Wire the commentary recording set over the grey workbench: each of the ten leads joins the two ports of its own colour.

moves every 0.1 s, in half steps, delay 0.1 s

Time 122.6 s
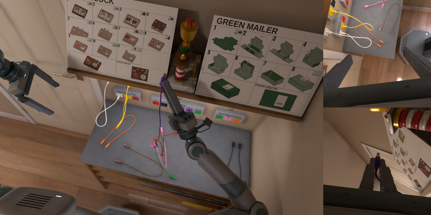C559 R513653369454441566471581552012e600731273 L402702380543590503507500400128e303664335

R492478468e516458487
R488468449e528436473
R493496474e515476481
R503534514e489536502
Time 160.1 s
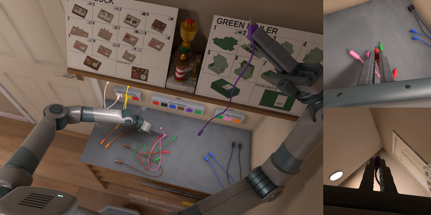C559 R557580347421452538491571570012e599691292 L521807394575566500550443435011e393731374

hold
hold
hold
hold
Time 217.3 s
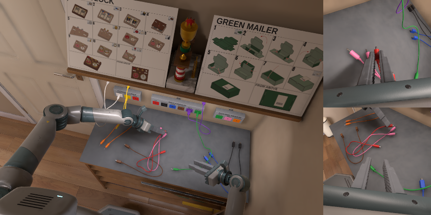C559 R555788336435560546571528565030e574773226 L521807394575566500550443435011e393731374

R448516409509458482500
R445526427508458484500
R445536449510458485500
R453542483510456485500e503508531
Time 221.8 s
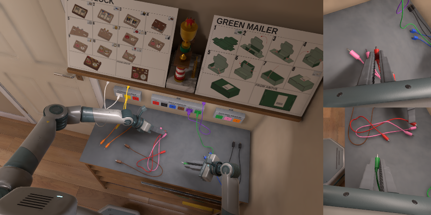C559 R555798346440571537553501585012e581768239 L521807394575566500550443435011e393731374

R571474552501548498500
R569478556499548497500
R568480557499548497500
R566482559500550500500
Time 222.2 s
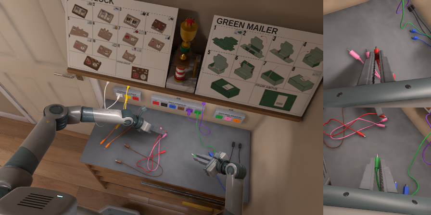C559 R567794355454572552575501566012e581768240 L521807394575566500550443435011e393731374

R567482562501550498500e492514530
R564484562501548498500
R562484566501548498500
R559486566500548500500
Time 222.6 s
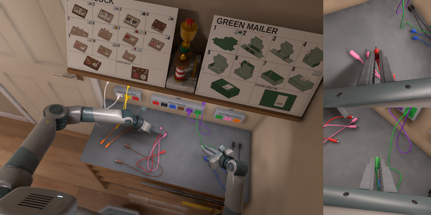C559 R579792366471572563591501541012e580770245 L521807394575566500550443435011e393731374

R558488568500548500500
R556488567499548497500
R555490568499548497500
R549490571499550497500e469518578
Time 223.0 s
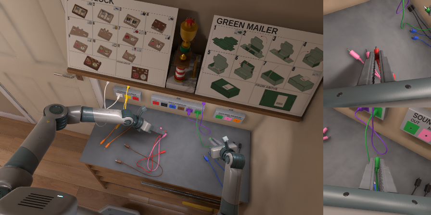C559 R589791379490572568599501514012e578772255 L521807394575566500550443435011e393731374

R545492573501548498500e464518586
R539492574501546498500
R535494574501540498500
R529494572500530500500
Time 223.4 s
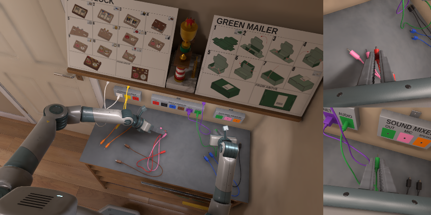C559 R597790392509572569599501486012e572774269 L521807394575566500550443435011e393731374

R520496567498520499500
R513496552
R507496536
R504496519
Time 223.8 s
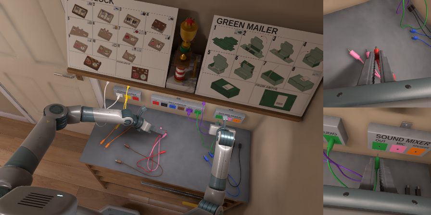C559 R601790402516573567597500477012e570772281 L521807394575566500550443435011e393731374

hold
hold
hold
R499498502506500499500
R500496507508500498500
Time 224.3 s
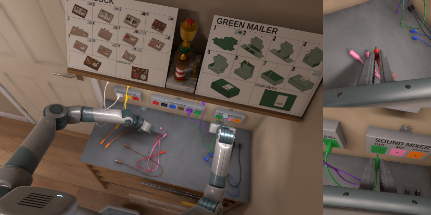C559 R601790404516573567597500477012e569772282 L521807394575566500550443435011e393731374

R501498513
R503496517
R502496518
R502496518
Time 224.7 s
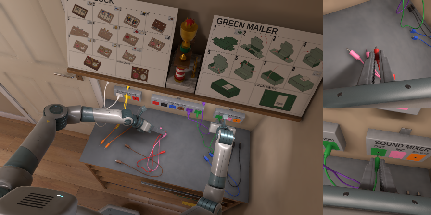C559 R602790406516570569597500477012e569772283 L521807394575566500550443435011e393731374

R502496518501500498500
R502496518
R501496520504500498500
R503496521506500499500
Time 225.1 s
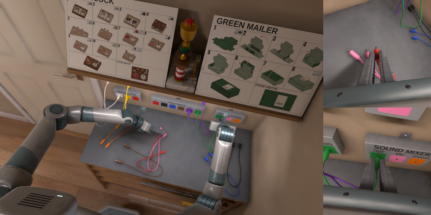C559 R602790409516570569597500477012e568771285 L521806393575566500550443435011e393731374

R503496524
R503496521
R503496521
R503496521507500497500
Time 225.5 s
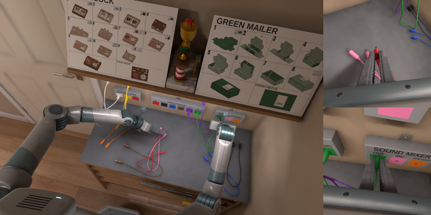C559 R603790410516571569597500477012e568770287 L521806393576566500550443435011e393731374

hold
hold
hold
R502496511506500499500
R501496503503500499500
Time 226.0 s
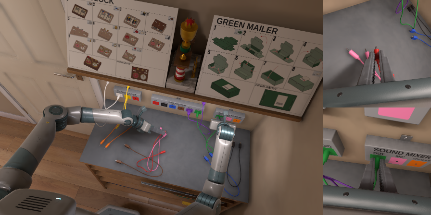C559 R603790410516571569597500477012e568770287 L521806393575566500550443435011e393731374

R497496498
R496496495
R494496494
hold
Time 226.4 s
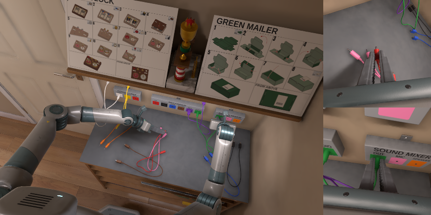C559 R603790410516570569597500477012e568771286 L521807394575566500550443435011e393731374

hold
hold
R495496497499500502518
hold
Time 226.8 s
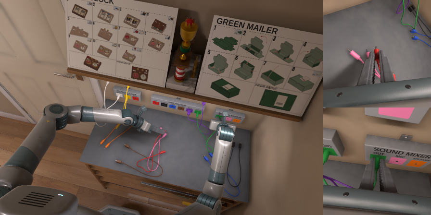C559 R603790410516570570597500477012e568771285 L521807394575566500550443435011e393731374

R496496495
hold
R496490488 L498482496
R493474471 L498454492
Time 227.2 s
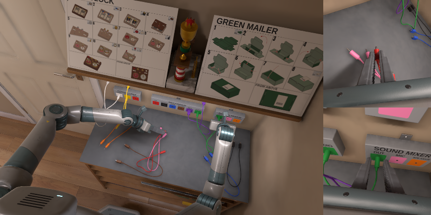C559 R602790409516570570597500477030e568771285 L521806394575566500550443435011e393730374

R486458449501496498500 L496424488
R478448432501492498500 L495408479
R468448418504486498500 L493398474e485428519
R457450406506478499500 L495388468e482422517
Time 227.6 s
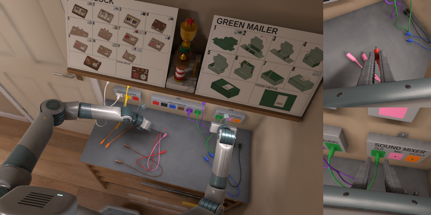C559 R600783400515570570598500480030e572772276 L521794392576566500550443435011e390720377

R447452399506470499500e529502406 L493378464e483416515
R436448397504464498500e531494407 L493372457e481418511
R425446399502460497500e531486415 L493372452499502497500e480420508
R420444400499458494500e535476422 L494372448
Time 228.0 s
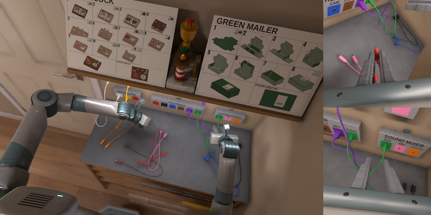C559 R591775383503567574600499497030e577772259 L520773386576566500550443435011e387705380

R418442404496456495540e537468434 L495374443499502494500
R415440407494456494540 L496374437500500493500
R413438410492456494540 L496378435499500490500
R410436411490456493540 L499376434501500488500
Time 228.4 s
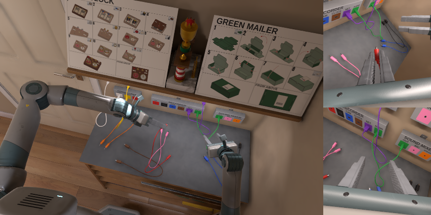C559 R577765367487569572597495522082e584766248 L520752376578563500548441435011e383693380

R409436413486458493540 L501376438499502487500e485454497
R408434414483458493519 L505374443498502484500e491452496
R410434418481458492500e547430520 L505372453499502483500e491452496
R410432423478458493500e546424536 L507370464499500483500e491454492
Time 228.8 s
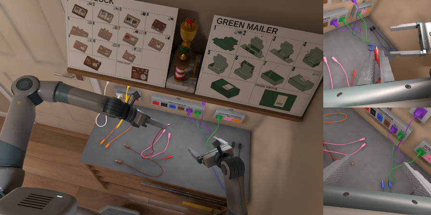C559 R562754352474575561589494545128e592755246 L520730366582557500543438435011e381684379

R411434431478460493500e546418550 L507370476499500483500e493452493
R418434443477462492500e551396553 L508372484498500484500e495448489
R431444459480470494500e543400551 L505376489500500486500e495446489
R452456475483478496500e528424548 L503380492501500488500e496444488
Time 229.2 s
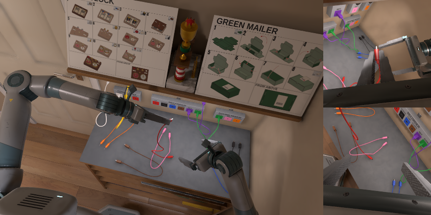C559 R547743341466583544576496565128e600738254 L522708362587549500537434435011e379675378

R468472486488486499500 L500384493501500491500e497444486
L498388492e497446486
R492492497 L497392493501500496500e498448484
L494394491e498450484
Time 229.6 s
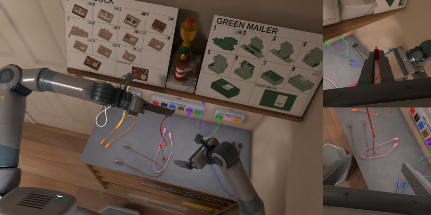C559 R542739339464587535570500571128e602733259 L522688361589545500534432435011e379665375

L489398495e497452483
L485400497e497456483
L481414504502498501500
L476436508503498502500
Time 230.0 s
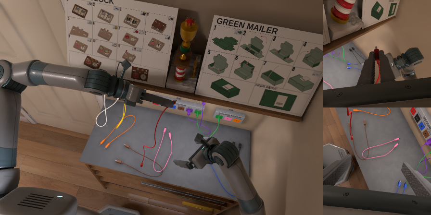C559 R542739339464586535570500571128e602733259 L521669361590544500534432435011e378656372

L477458509503496502500
L480474508503498502500
L485482504
hold
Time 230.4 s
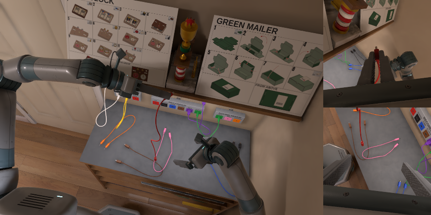C559 R542739339464586535570500571128e602733259 L518663362589546502536434434011e376653370

hold
hold
hold
hold
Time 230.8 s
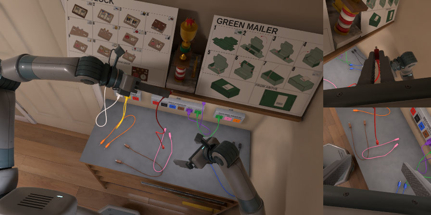C559 R542739339464586535570500571128e602733259 L517662363589546502536434434011e375653370

hold
hold
hold
hold
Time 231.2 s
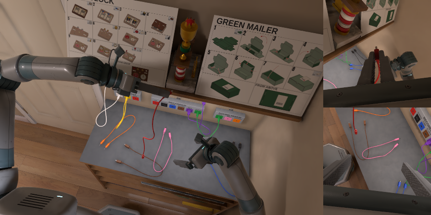C559 R542739339464586535570500571128e602733259 L517662363589546502536434434011e375653370

hold
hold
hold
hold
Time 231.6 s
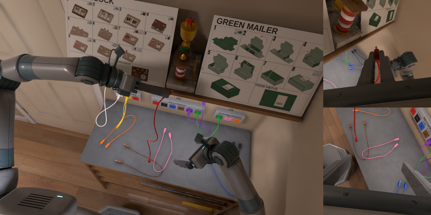C559 R542739339464586535570500571128e602733259 L517662363589546502536434434011e375653370

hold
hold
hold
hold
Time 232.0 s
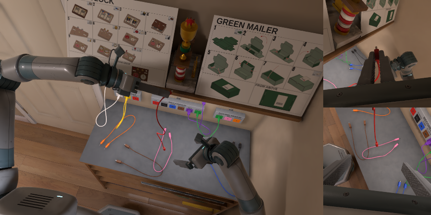C559 R542739339464586535570500571128e602733259 L517662363589546502536434434011e375653370

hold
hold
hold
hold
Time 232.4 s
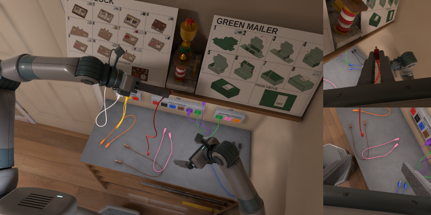C559 R542739339464586535570500571128e602733259 L517662363589546502536434434011e375653370

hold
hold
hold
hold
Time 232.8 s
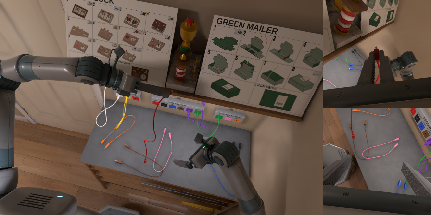C559 R542739339464586535570500571128e602733259 L517662363589546502536434434011e375653370

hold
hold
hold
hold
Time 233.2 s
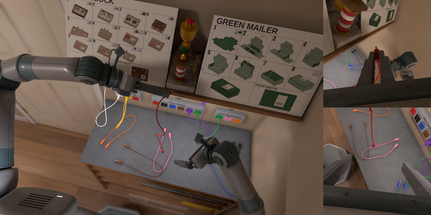C559 R542739339464586535570500571128e602733259 L517662363589546502536434434011e375653370

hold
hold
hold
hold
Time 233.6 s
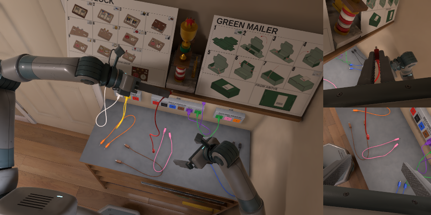C559 R542739339464586535570500571128e602733259 L517662363589546502536434434011e375653370

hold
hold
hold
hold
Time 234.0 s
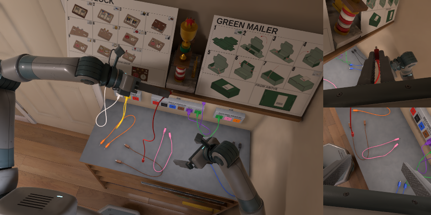C559 R542739339464586535570500571128e602733259 L517662363589546502536434434011e375653370

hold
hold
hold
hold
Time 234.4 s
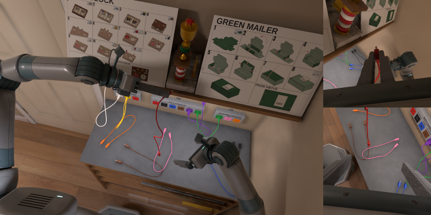C559 R542739339464586535570500571128e602733259 L517662363589546502536434434011e375653370

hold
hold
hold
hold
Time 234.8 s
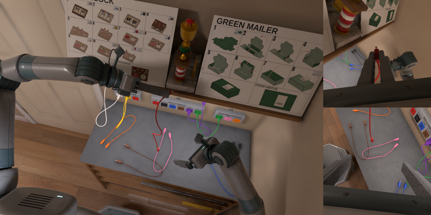C559 R542739339464586535570500571128e602733259 L517662363589546502536434434011e375653370

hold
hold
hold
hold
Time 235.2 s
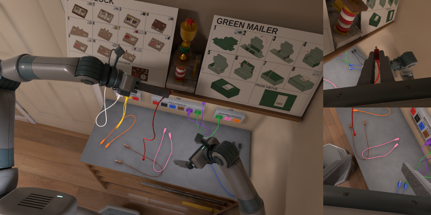C559 R542739339464586535570500571128e602733259 L517662363589546502536434434011e375653370

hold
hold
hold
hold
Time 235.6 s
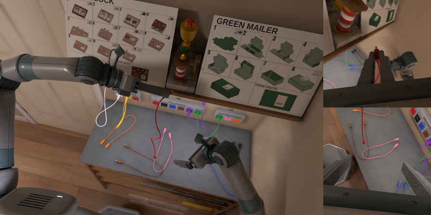C559 R542739339464586535570500571128e602733259 L517662363589546502536434434011e375653370

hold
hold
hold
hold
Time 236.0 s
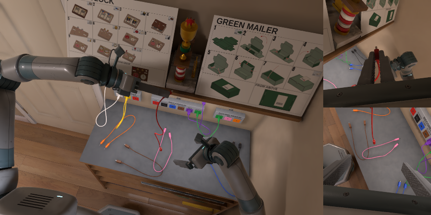C559 R542739339464586535570500571128e602733259 L517662363589546502536434434011e375653370

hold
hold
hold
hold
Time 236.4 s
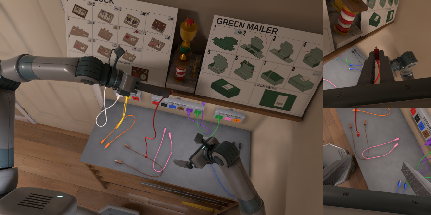C559 R542739339464586535570500571128e602733259 L517662363589546502536434434011e375653370

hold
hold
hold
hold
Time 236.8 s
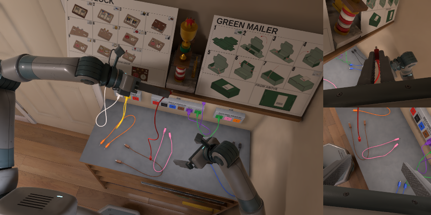C559 R542739339464586535570500571128e602733259 L517662363589546502536434434011e375653370

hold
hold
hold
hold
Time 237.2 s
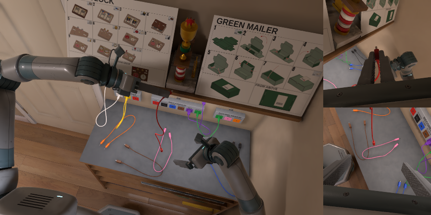C559 R542739339464586535570500571128e602733259 L517662363589546502536434434011e375653370

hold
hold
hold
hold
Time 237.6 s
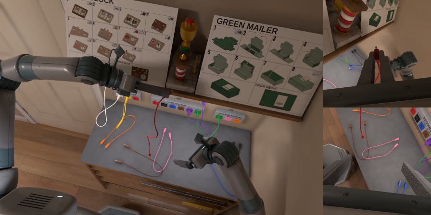C559 R542739339464586535570500571128e602733259 L517662363589546502536434434011e375653370

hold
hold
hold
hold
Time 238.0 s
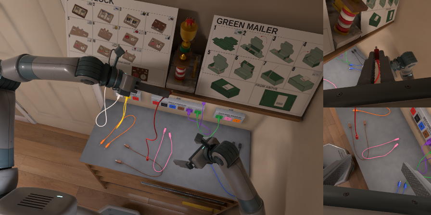C559 R542739339464586535570500571128e602733259 L517662363589546502536434434011e375653370

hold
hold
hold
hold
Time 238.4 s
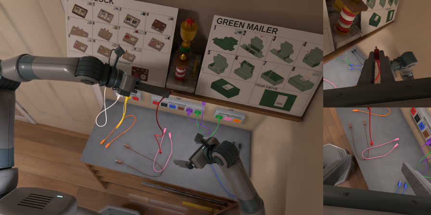C559 R542739339464586535570500571128e602733259 L517662363589546502536434434011e375653370

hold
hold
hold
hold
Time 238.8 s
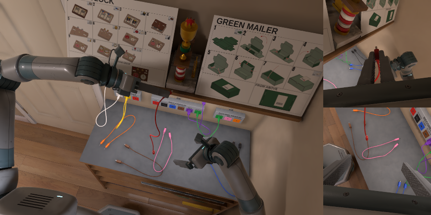C559 R542739339464586535570500571128e602733259 L517662363589546502536434434011e375653370

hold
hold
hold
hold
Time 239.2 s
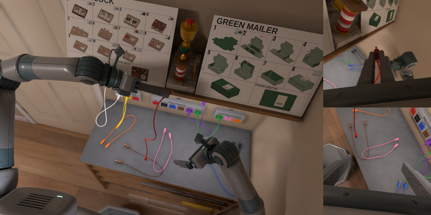C559 R542739339464586535570500571128e602733259 L517662363589546502536434434011e375653370

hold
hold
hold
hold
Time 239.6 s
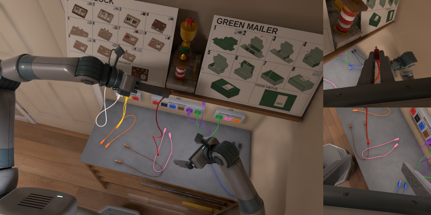C559 R542739339464586535570500571128e602733259 L517662363589546502536434434011e375653370

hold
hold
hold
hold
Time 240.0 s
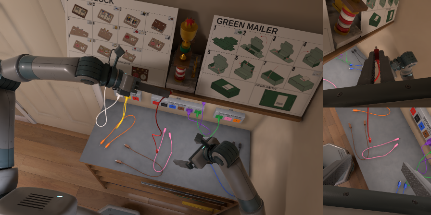C559 R542739339464586535570500571128e602733259 L517662363589546502536434434011e375653370

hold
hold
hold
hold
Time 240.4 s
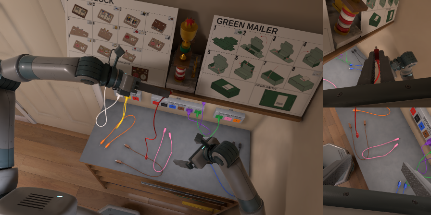C559 R542739339464586535570500571128e602733259 L517662363589546502536434434011e375653370

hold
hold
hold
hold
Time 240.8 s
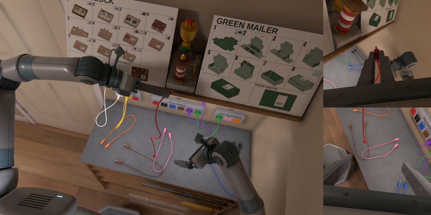C559 R542739339464586535570500571128e602733259 L517662363589546502536434434011e375653370

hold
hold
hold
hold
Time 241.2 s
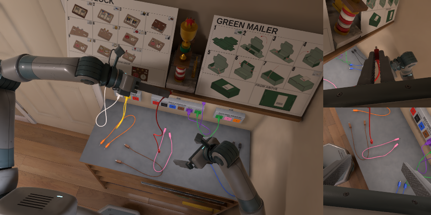C559 R542739339464586535570500571128e602733259 L517662363589546502536434434011e375653370

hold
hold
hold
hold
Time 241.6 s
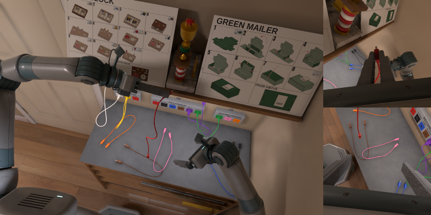C559 R542739339464586535570500571128e602733259 L517662363589546502536434434011e375653370

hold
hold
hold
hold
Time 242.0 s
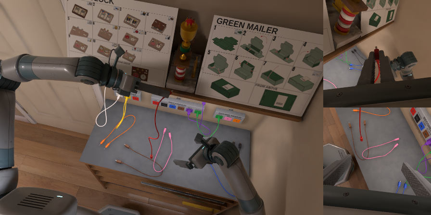C559 R542739339464586535570500571128e602733259 L517662363589546502536434434011e375653370

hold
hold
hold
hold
